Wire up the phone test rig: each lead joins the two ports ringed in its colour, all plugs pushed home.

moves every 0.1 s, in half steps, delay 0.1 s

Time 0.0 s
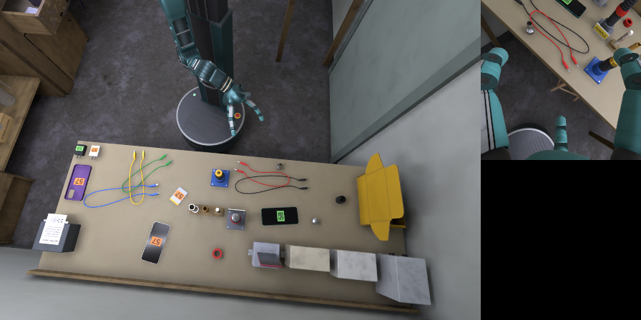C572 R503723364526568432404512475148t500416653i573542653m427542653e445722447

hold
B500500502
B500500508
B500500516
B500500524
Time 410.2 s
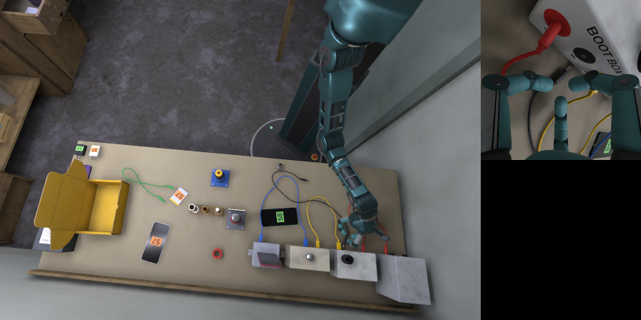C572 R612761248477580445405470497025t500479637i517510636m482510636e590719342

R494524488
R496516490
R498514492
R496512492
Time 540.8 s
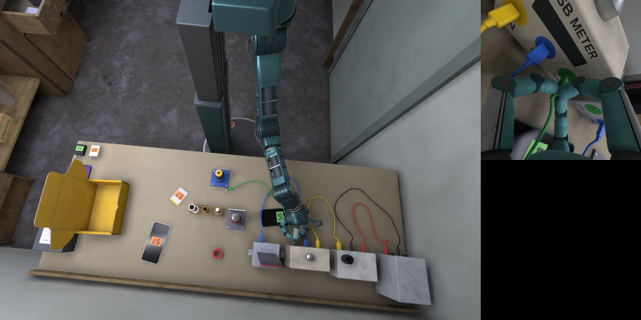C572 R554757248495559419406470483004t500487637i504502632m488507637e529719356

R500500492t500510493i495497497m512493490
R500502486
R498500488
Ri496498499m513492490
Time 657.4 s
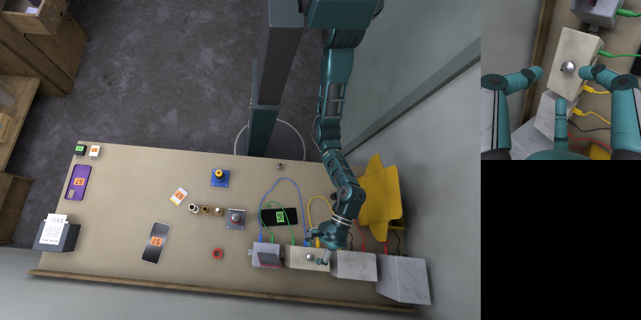C572 R568720239480584449531555578057t500463652i532518652m468519652e581705344

R489514478
R483522469
R483532467
R487544478
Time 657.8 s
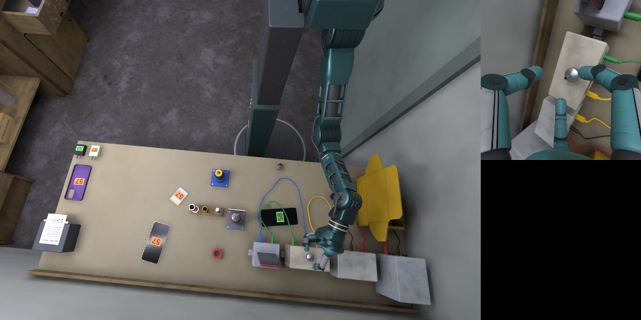C572 R565724234480584449531554578057t500463652i532518652m468519652e580703341

R496548490
R500544498
R500532500
R500516502
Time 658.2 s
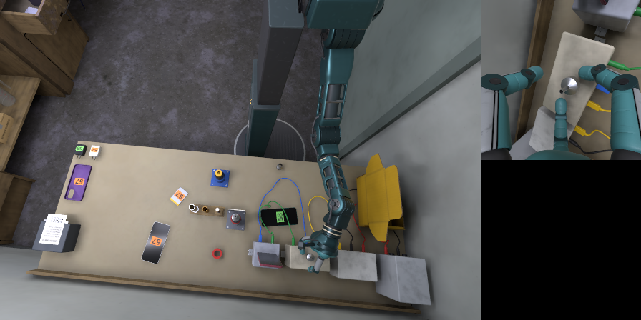C572 R564733232480584449531554578057t500463652i532518652m468519652e580702340

R500506500
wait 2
Rt500502500i498499500m502499500
Rt500508500i493496500m507496500
Rt500511500i490494500m510494500
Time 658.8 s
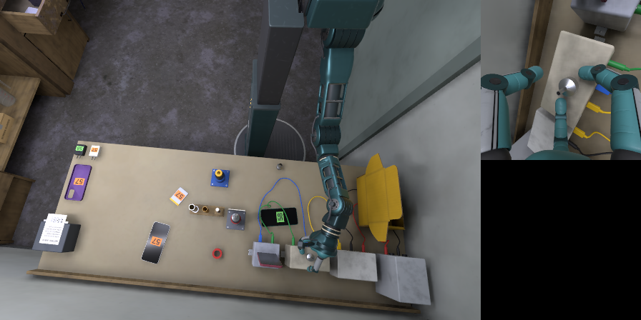C572 R564734232481584449531555578056t500464652i531518652m468518652e580702341

Rt500511500i490494500m510494500
Rt500502500i499499500m501499500
Rt500504499i495497498m505497498
Rt500507497i491495496m510495496
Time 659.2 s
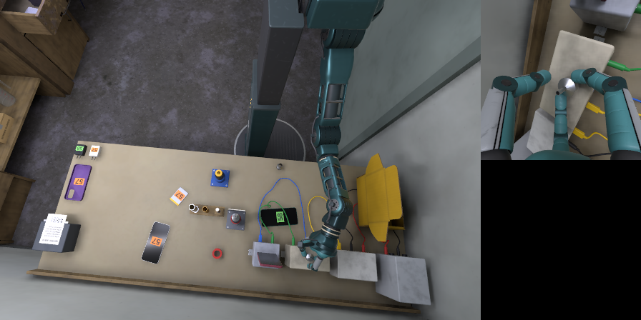C572 R564735232480584449531554578034t500475652i522513652m478513652e580702341

Ri490494496
R500498500
Rt500502500
hold
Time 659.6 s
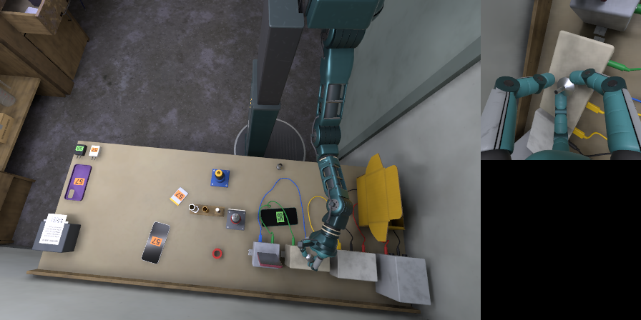C572 R564735232480584449531555578026t500482649i520511651m480512651e580702341

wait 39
R500498500
R500492500
R500484502
R500478508
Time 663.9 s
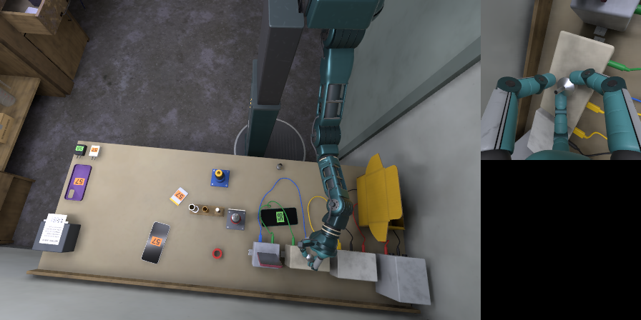C572 R564734232480584449531555578026t500483650i520511651m480512651e580702340

R502476512
R502476514
R502480514
R500488508
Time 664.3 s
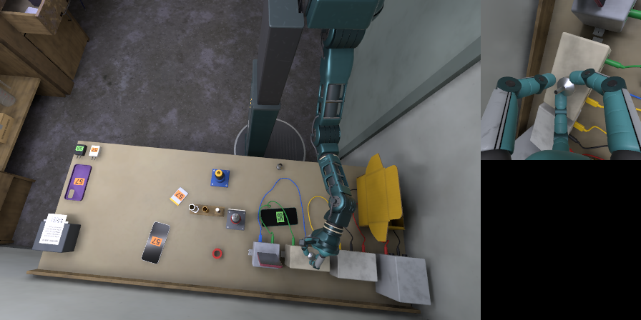C572 R564729234480584449531555578026t500483650i520511651m480512651e580703342

hold
hold
R500500500
hold
hold
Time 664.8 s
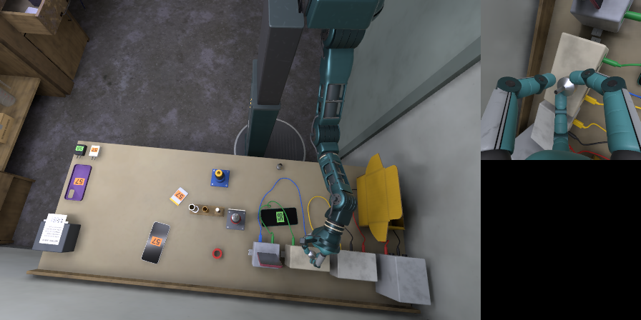C572 R564728235480584449531555578026t500483650i520511651m480512651e580704342

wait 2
R502498512
R505498524
R511504542
R522514555
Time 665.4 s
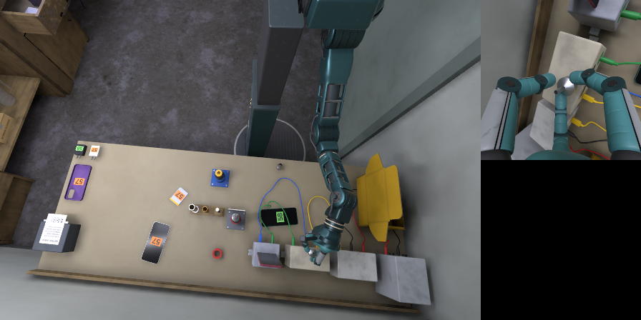C572 R565727237480584449531555578026t500483650i520511651m480512651e580705344

R534532565
R544546569
R548554566
R548556564
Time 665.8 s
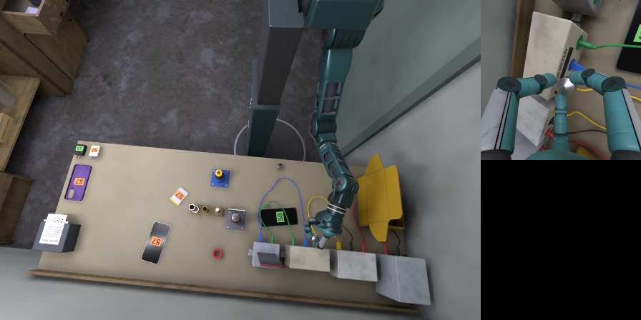C572 R571734250480584449531555578026t500483650i520511651m480512651e583714356

R548560560
R544560557
R533558543
R521554527
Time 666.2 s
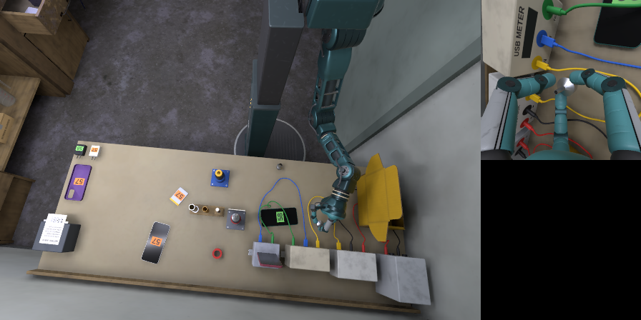C572 R581746264480584449531555578026t500483650i520511651m480512651e585721370

R508542512
R502528502
R500514500
hold
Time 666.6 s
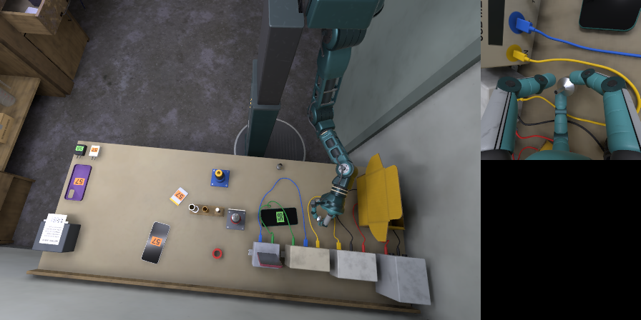C572 R584755267480584449531555578026t500483650i520511651m480512651e585722374

hold
hold
R500500500
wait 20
R500512500
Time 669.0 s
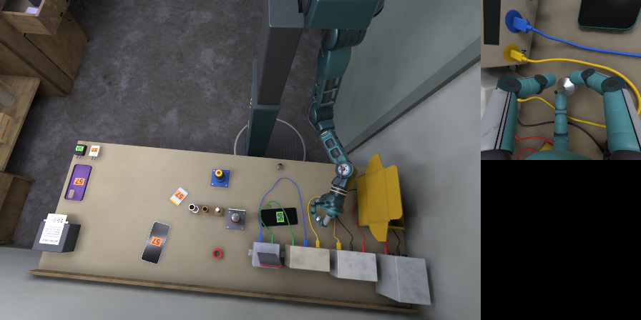C572 R584756267480584449531555578026t500483650i520511651m480512651e585722374

R500522500
R500524500
R500522500
R500518500
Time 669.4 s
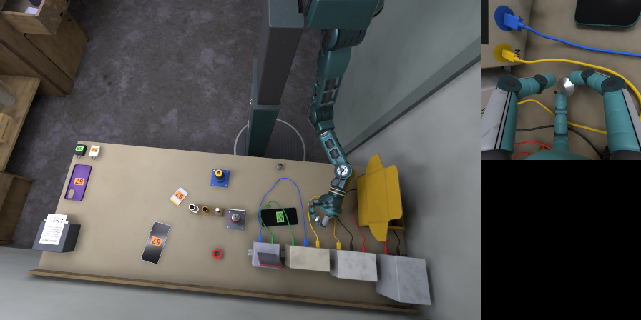C572 R584760267480584449531554578026t500483650i520511651m480512651e585722374

R500516500
hold
R500502500
hold
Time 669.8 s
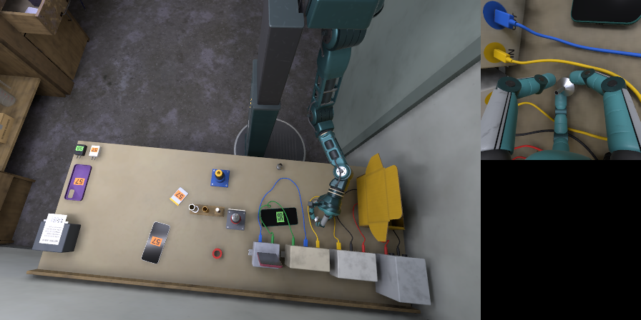C572 R584763267480584449531555578026t500483650i520511651m480512651e585722374

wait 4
Rt500496501i497498498m504498498
Rt500487502i505503500m495503500
Rt500482502i511506501m489506501
Rt500485501i512507501m488507501
Rt500492501i509505501
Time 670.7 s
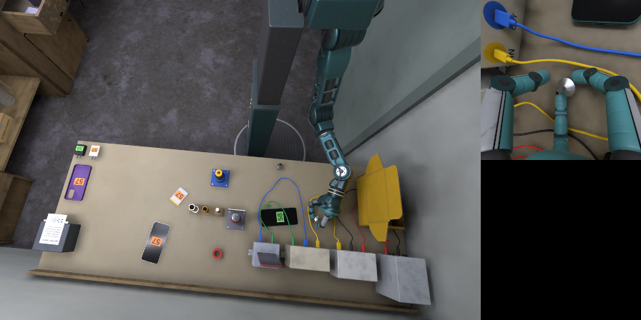C572 R584763267480584449531555578040t500471652i524514651m476514651e585722374

R500504502i507504501m492504501
Ri506503501m494504501
R500504502m494504501
R500496502i506503502
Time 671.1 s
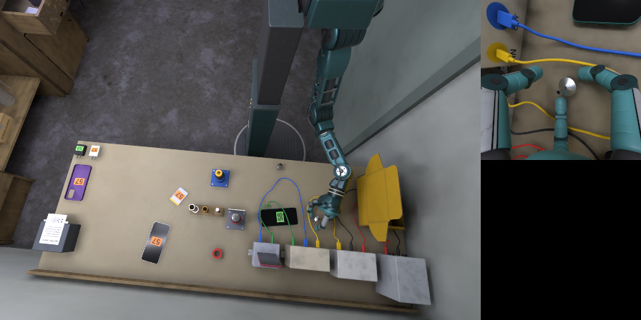C572 R584762267481584449531555578056t500463653i531518652m469518652e585722374

R500484502
R500460500m498501501
R500436500i499499500m502499500
R496420498i497498499m503498500
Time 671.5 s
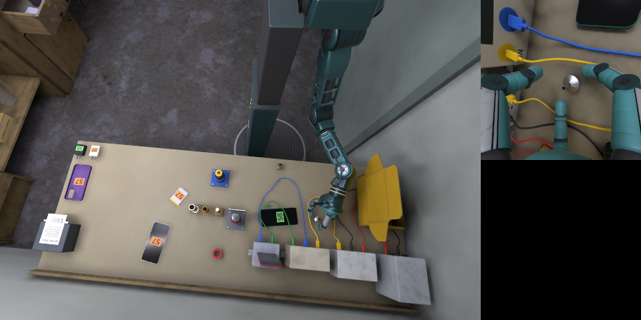C572 R584756267481584449531555578063t500463653i536521653m464521653e585723375

R494416496t500497500i500500499m500500499
R488416492t500491500i506503500m494503500
R482416489t500486500i511506500m489506500
R478418487t500483500i514508500m486508500
